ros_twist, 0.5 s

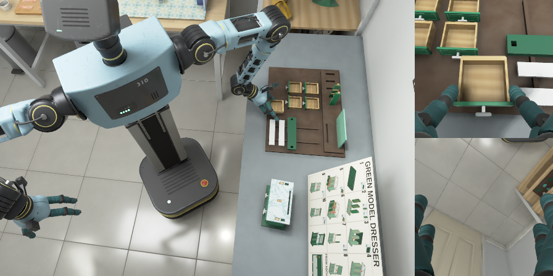R 314 -354 438, 0 0 -100, 0 100 0, 112, tips 19 -66 131, 19 66 131, -19 66 131, -19 -66 131. L 150 533 71, 41 64 -65, 84 -54 0, 112, tips 19 92 115, 19 -92 115, -19 -35 132, -19 35 132. Base. Camera 674 15 1261, -40 13 -91, 46 88 -7

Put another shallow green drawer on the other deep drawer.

right_twist: {linear: {x: 0.000, y: -0.001, z: 0.000}, angular: {x: 0.00, y: 0.00, z: 0.00}}
right_gripper: {position: 0.112}
right_thumb: {thumb_x: 0.000, thumb_y: 0.000, thumb_z: 0.000}
right_index: {index_x: 0.000, index_y: 0.000, index_z: 0.000}
right_middle: {middle_x: 0.000, middle_y: 0.000, middle_z: 0.000}
right_ring: {ring_x: 0.000, ring_y: 0.000, ring_z: 0.000}
left_twist: {linear: {x: 0.163, y: -0.166, z: 0.013}, angular: {x: 0.01, y: 0.00, z: -0.08}}
left_gripper: {position: 0.112}
left_thumb: {thumb_x: 0.000, thumb_y: 0.000, thumb_z: 0.000}
left_index: {index_x: 0.000, index_y: 0.000, index_z: 0.000}
left_middle: {middle_x: 0.000, middle_y: 0.000, middle_z: 0.000}
left_ring: {ring_x: 0.000, ring_y: 0.000, ring_z: 0.000}
cmd_vel: {linear: {x: 0.000, y: 0.000}, angular: {z: 0.000}}
